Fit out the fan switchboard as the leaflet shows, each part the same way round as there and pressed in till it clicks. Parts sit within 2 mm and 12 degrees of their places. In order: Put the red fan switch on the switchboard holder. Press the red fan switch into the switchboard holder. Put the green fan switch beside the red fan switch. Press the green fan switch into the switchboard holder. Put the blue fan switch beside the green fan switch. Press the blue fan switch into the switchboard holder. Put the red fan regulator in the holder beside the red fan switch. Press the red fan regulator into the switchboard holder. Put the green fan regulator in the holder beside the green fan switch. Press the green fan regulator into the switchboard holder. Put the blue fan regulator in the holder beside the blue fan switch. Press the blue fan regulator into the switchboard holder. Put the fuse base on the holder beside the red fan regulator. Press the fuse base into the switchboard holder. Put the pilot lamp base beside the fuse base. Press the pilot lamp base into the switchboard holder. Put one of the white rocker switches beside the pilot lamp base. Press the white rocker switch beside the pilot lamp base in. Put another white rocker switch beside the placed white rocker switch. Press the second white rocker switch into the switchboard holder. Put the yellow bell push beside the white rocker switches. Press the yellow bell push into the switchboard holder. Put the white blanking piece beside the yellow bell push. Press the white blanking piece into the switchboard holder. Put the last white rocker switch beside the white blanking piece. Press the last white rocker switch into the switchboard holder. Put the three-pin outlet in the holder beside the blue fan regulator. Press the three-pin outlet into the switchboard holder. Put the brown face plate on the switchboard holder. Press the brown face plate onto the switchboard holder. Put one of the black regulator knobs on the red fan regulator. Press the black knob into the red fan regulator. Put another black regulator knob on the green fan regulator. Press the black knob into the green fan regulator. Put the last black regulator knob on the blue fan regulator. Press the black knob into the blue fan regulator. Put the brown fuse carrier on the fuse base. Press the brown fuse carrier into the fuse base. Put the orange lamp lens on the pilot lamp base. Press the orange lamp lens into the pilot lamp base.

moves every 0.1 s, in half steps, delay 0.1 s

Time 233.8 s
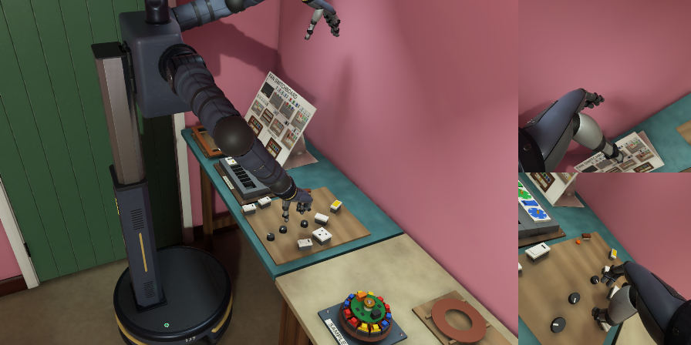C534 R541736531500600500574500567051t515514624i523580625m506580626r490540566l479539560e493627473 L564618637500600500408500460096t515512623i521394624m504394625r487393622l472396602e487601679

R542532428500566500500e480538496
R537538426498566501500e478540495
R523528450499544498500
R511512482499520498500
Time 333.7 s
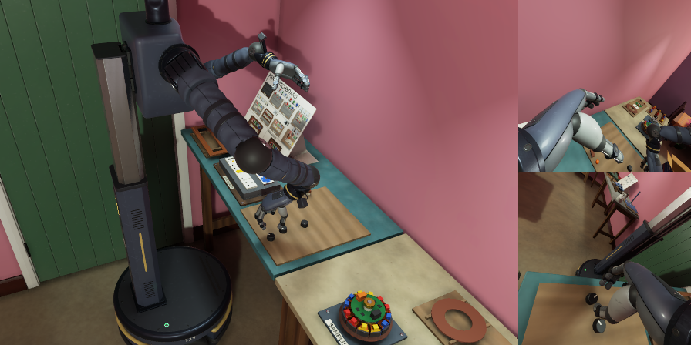C534 R522743527500600500400500506037t515521624i523572626m506572625r490540566l479539560e505648485 L538662623511546412401512494096t515512623i521394624m504394625r487393622l472396602e446681695

L485558553524482485500e437556448
L479568565527478488500e430554442
L471578577532476492500e421550437
L463588587535474499500e417542434
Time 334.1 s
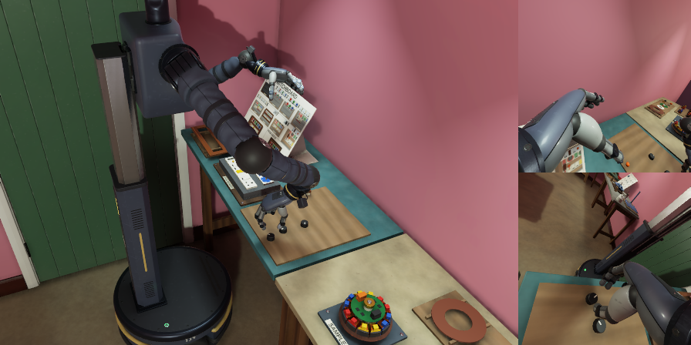C534 R522744527500600500400500506037t515521624i523572626m506572625r490540566l479539560e505648485 L535676636529560425405525483096t515512623i521394624m504394625r487393622l472396602e433694684

L448596594538472507500e415534433
L433602599541474512500e410526433
L418604599541476518500e410516433
L404604599540476526500e413508434
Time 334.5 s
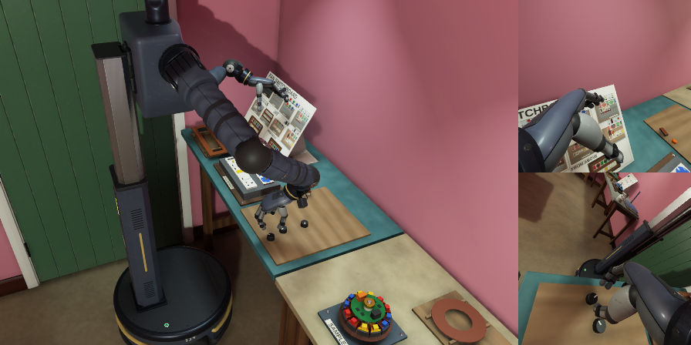C534 R522743527500600500400500506037t515521624i523572626m506572625r490540566l479539560e505648485 L523698658537579452408526472096t515512623i521394624m504394625r487393622l472396602e414701670

L391598594539478528500e417502439
L384586584536482532500e423496443
L382574574533486533500e433490449
L388562562528488533500e443486456
